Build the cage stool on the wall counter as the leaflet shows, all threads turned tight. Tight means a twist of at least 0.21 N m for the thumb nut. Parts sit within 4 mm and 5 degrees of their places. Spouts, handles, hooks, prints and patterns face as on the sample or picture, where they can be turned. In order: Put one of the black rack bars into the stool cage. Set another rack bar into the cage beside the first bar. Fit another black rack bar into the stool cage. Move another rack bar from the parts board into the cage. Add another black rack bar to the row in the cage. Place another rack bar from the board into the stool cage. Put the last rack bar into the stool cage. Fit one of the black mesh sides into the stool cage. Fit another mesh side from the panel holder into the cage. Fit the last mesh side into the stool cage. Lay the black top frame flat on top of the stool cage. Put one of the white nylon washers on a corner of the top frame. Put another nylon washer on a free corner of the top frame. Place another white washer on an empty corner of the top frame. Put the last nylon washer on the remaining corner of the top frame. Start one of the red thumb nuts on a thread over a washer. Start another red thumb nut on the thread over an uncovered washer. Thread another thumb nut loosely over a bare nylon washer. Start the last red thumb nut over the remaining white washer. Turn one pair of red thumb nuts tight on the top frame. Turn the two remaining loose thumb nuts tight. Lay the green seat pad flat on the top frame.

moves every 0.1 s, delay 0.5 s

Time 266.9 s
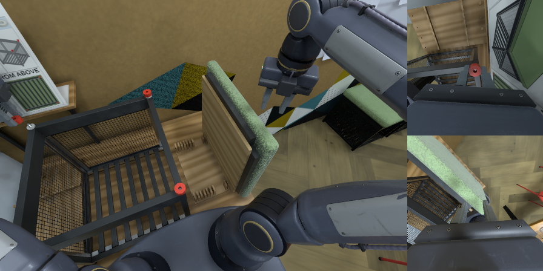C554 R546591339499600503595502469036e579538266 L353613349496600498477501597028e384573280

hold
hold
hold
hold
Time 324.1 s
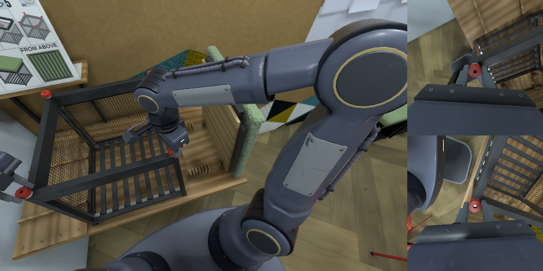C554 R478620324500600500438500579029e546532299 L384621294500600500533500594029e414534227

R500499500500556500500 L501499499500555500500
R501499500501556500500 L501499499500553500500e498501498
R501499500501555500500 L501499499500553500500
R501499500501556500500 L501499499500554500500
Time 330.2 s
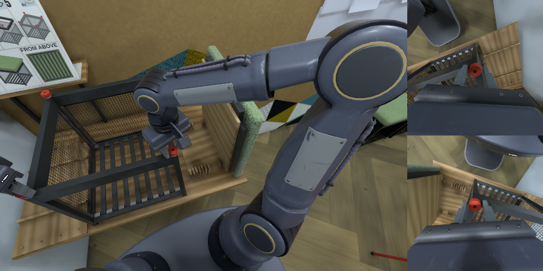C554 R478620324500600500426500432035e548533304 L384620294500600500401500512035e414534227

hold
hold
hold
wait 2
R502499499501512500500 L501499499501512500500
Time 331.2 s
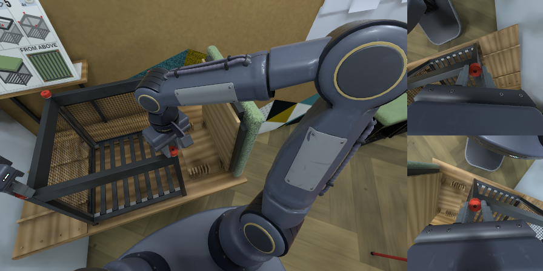C554 R478620325500600500427500431028e548533304 L384621294500600500400500510029e414534227

R501499499500555500500 L500499499500553500500e496501498
R501499499500555500500 L500499499500553501500
R500499499500554500500 L500499499500553501500
R500499499500555500500 L500499499500553500500
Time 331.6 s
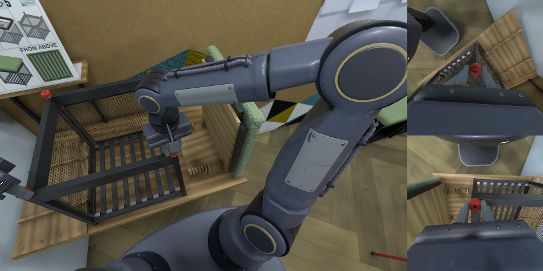C554 R478620325500600500406500467028e548533302 L384621294500600500412500548029e414534227

R500499499500555501500 L500498499500553500500
R500499499500555501500 L500498499500554500500
R500499499500555500500 L500498500500553501500
R500499499500554500500 L500498500501552501500
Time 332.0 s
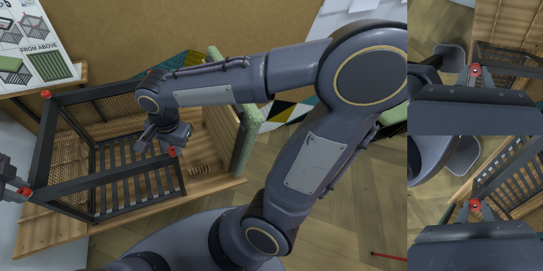C554 R478621325500600500411500545028e546532300 L384621294500600500471500596028e413534227

R500499500500555501500 L500498500501553500500e498501498
R500499500500555501500 L500498500500552500500
R500499500500554501500 L500498500500552501500
R500499500500554500500 L501498500500552501500
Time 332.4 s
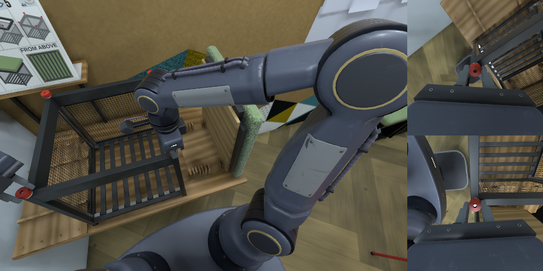C554 R478621324500600500472500596028e545531299 L384621294500600500548500588028e413535227

R500498500500554500500 L501498500500552500500
R500498501501555501500e496498492 L501498500500553500500
R500498501501554501500 L501498500501552500500
R500498501501554500500 L501498500501553500500e498501497
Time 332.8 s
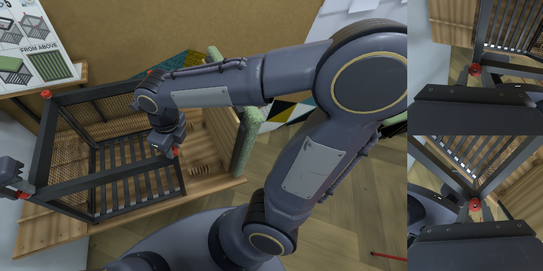C554 R478621324500600500550500587028e544531297 L384621294500600500595500530028e412535226

R501498501501554500500 L501498500500552501500
R501498501501555500500 L501498500500553501500
R501498501501555501500 L501498499500553501500
R501498501501556501500 L501498499500553500500
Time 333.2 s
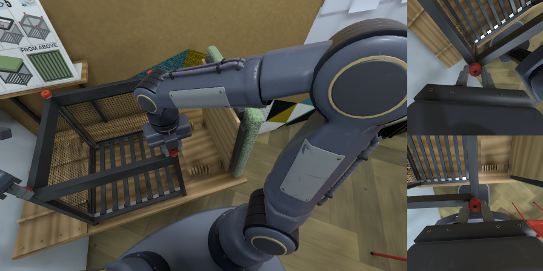C554 R478621324500600500597500524028e543530295 L384621294500600500589500454028e412535226

R501498500501555500500 L501498499500553500500e495503496
R501498500500554500500 L501498499500552500500
R502498500500555500500 L501498499500552500500e490506493
R502498500501542500500 L501498499500541500500
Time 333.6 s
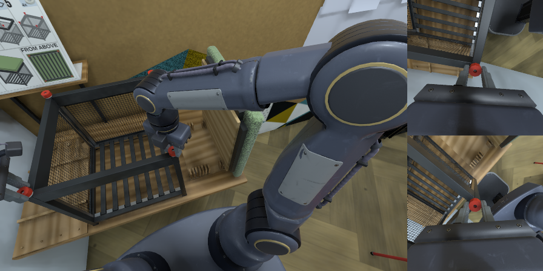C554 R478621324500600500585500448028e542530292 L384621294500600500532500405028e411536225

R502498500501521500500 L501498499500521500500
hold
hold
R502498500500500500510 L501498499501499500510
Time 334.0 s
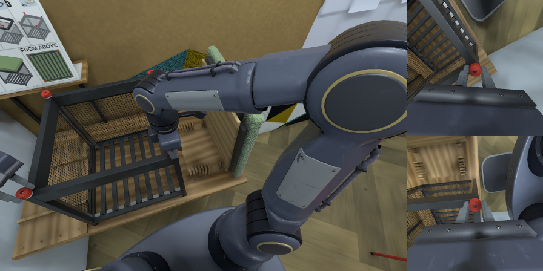C554 R478621324500600500520500402028e540529290 L384621294500600500456500410028e409537224

R502498500500500500507 L501498499501499500507
hold
hold
hold
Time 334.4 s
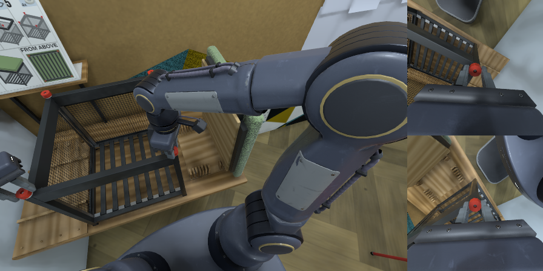C554 R478621324500600500481500402028e539529288 L384621294500600500426500433028e406539222

R501500499
R501500499500496500500 L501499499500496500500
R501500498500477500500 L501499499500478500500
R501499499500457500500 L502499500500458500500
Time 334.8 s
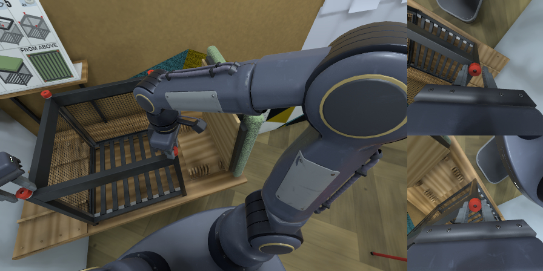C554 R478621325500600500481500402036e539529289 L384621294500600501426500433039e407538222

R502499500500447500500 L502499500500447500500
R501499500500446500500 L501499499500446500500
R501500498500445500500 L501499499500445500500
R501500499500446500500 L501499499500446500500
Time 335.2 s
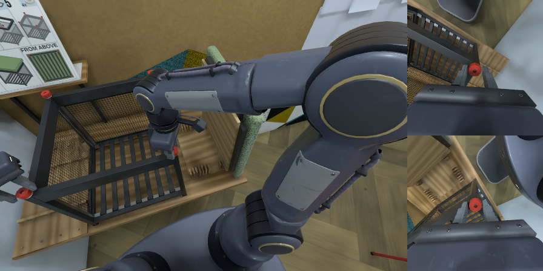C554 R478620325500600500483500401035e539529289 L383621294500600500428500431035e407538222

R501499499500446500500 L501499499500445500500
R501499499500445500500 L501499499500445500500
R501499499500446500500 L502499499500446500500
R502500499500445500500 L502499499500445500500
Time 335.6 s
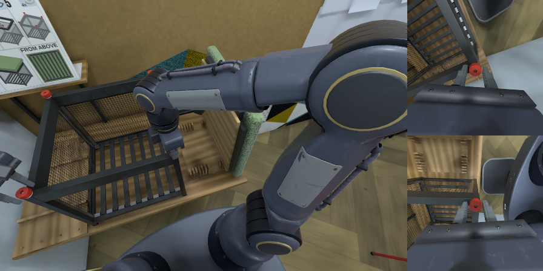C554 R478620325500600500551500414035e541529291 L383621294500600500489500401035e411536225

R501500499500445500500 L501499499500446500500
R501499499500446500500 L501499499500446500500
R501499499500446500500 L501499499500445500500
R501499499500444500500 L501499499500444500500
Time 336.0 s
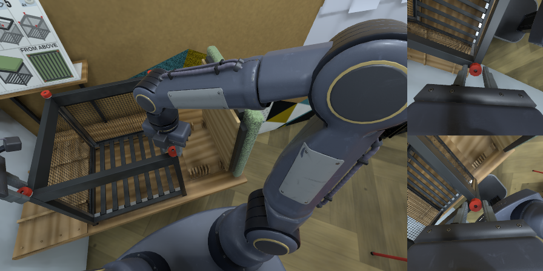C554 R478620325500600500597500477035e542530293 L383621294500600500564500423035e413535226

R501500499500445500500 L501499499500445500500
R501499500500446500500 L501499500501446500500
R502499499500445500500e501501501 L501499499501445500500
R501499499500446500500 L501499499500446500500
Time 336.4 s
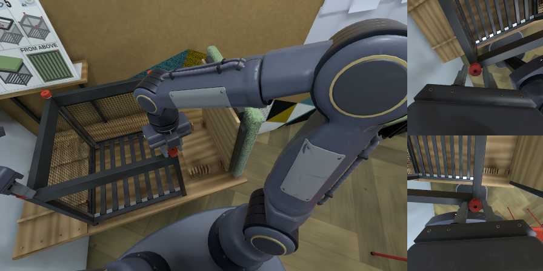C554 R478620324500600500584500554035e544530296 L384621294500600500600500492035e413535226

R501500499500445500500 L501499499500445500500
R501500500500445500500 L501500500500445500500
R501500499500445500500 L501500499500446500500
R501499499501446500500 L501499499501446500500
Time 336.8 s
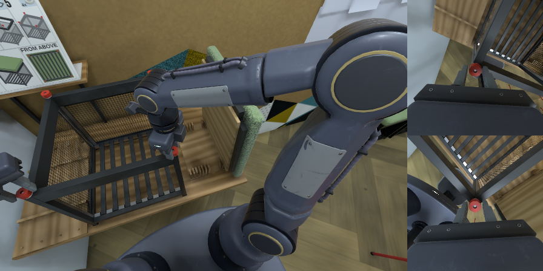C554 R478620325500600500518500598035e545531298 L384621294500600500574500568035e414534227

R501499499501445500500 L501499499501445500500
R502499499500445500500 L501499499500444500500
R501500499500445500500 L501499500500444500500
R501500500500446500500 L501499499500446500500e497501498
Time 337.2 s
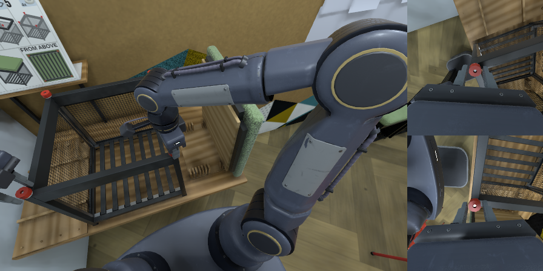C554 R478620325500600500441500581035e546532299 L384620294500600500502500600035e414534227

R501500499500445500500 L501499499501446500500
R501499499500449500500 L501500498500449500500
R501499499500467500500 L502499500500467500500
L501499500
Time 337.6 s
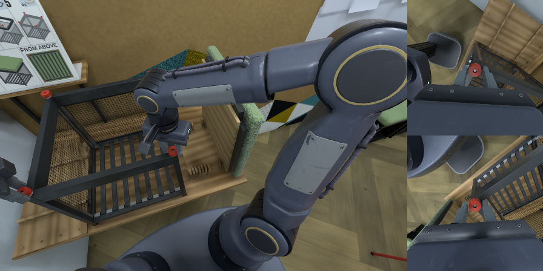C554 R478620324500600500401500513035e547532301 L384620294500600500429500570035e414534227

L500499499500498500500
R501500499500500500500
hold
R501500499500500500489 L501500499500500500489
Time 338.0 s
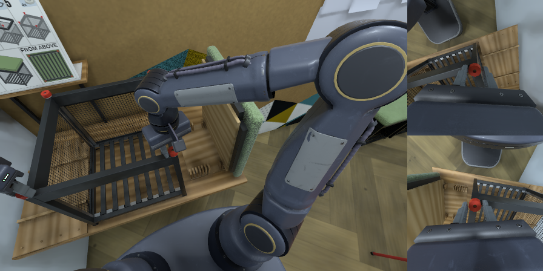C554 R478620324500600500421500439035e548533303 L384621294500600500400500499035e414534227

hold
R501499499 L501499499
hold
hold
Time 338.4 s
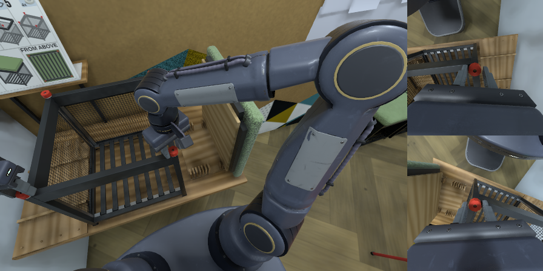C554 R478620324500600500427500431035e548533304 L383620294500600500401500489035e414534227

L501499499500500501496
R501499499500504500500 L501499499500504501500
R501499499500523500500 L501499499500523500500
R501499499500543501500 L501499499500544500500
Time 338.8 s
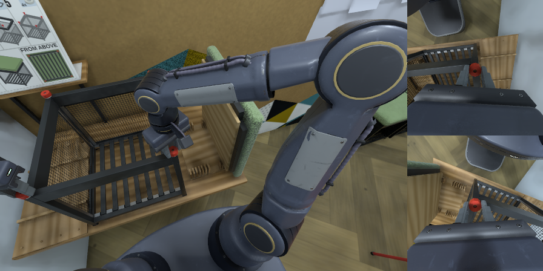C554 R478620324500600500427500431028e548533304 L384621294500600500401500489028e414534227

R501499499500552501500 L501499499500554500500
R501499499500555500500 L501499499500557500500
R501499499500554500500 L501499499501556500500
R501499499500555500500 L501499499501557500500
R501499499500555500500 L500499499500557500500
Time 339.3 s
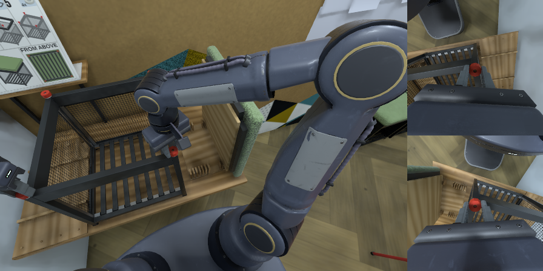C554 R478620324500600500418500442028e548533303 L384621294500600500400500503027e414534227

R501499499500556500500 L500498499500557501500
R500499499500555500500 L500498499500557501500
R500499499500555500500 L500498499500557501500
R500499500500555500500 L500498499500557500500e496502498
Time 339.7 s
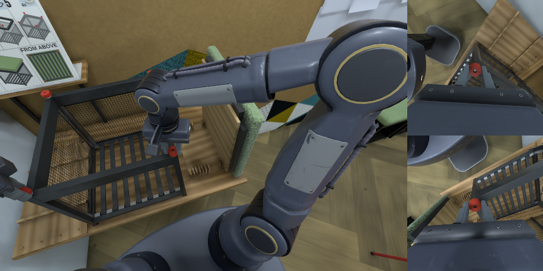C554 R478620324500600500401500516028e547532301 L384621294500600500433500574027e414534227

R500499500500555500500 L500498499500557500500
R500499500500555501500 L500498499500557500500
R500499500500555501500 L501498500500557501500
R500499500501556500500e496497492 L501498500500557501500
